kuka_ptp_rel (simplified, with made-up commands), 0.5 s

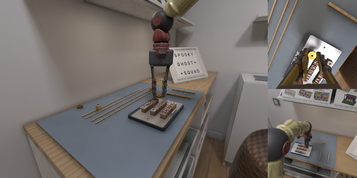R joints -23 -6 31 103 0 53 59, 458 184 77, 0 1 -100, -59 -81 -1, 23. Torso joints 91. Camera 68 533 261, 83 -47 -31, -50 -86 -3

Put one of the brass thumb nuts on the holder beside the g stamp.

PTP_REL {A1 3.40, A2 -2.86, A3 1.08, A4 3.79, A5 0.17, A6 -2.16, A7 4.30}
GRIP(12.4)
